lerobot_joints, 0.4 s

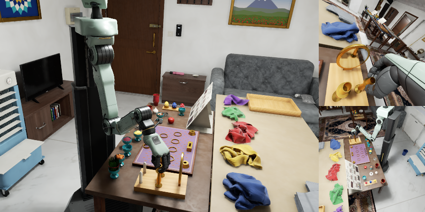R joints -10 10 119 -2 -92 2, 591 104 921, 0 0 -100, 99 13 0, 22, tips 20 35 149, 31 75 150, 8 76 150, -14 48 80. Torso joints 645. Base. Camera 1420 -406 1642, -79 47 -39, 49 87 5
{"j1.pos": -10.0, "j2.pos": 10.0, "j3.pos": 119.0, "j4.pos": -1.6, "j5.pos": -92.0, "j6.pos": 1.7, "grip.pos": 19, "thumb_x.pos": 19.9, "thumb_y.pos": 34.9, "thumb_z.pos": 148.8, "index_x.pos": 30.7, "index_y.pos": 75.5, "index_z.pos": 150.0, "middle_x.pos": 8.4, "middle_y.pos": 76.1, "middle_z.pos": 149.8, "ring_x.pos": -13.6, "ring_y.pos": 48.4, "ring_z.pos": 79.9, "t1.pos": 644.9, "forward.pos": 0.0, "left.pos": 0.0, "turn_left.pos": 0.0}

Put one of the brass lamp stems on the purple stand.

{"j1.pos": -10.0, "j2.pos": 10.0, "j3.pos": 119.0, "j4.pos": -1.6, "j5.pos": -92.0, "j6.pos": 1.7, "grip.pos": 1, "thumb_x.pos": 19.4, "thumb_y.pos": 39.0, "thumb_z.pos": 148.4, "index_x.pos": 30.7, "index_y.pos": 69.0, "index_z.pos": 150.1, "middle_x.pos": 8.4, "middle_y.pos": 69.6, "middle_z.pos": 149.8, "ring_x.pos": -13.2, "ring_y.pos": 48.3, "ring_z.pos": 79.9, "t1.pos": 644.9, "forward.pos": -0.1, "left.pos": 0.0, "turn_left.pos": 0.0}
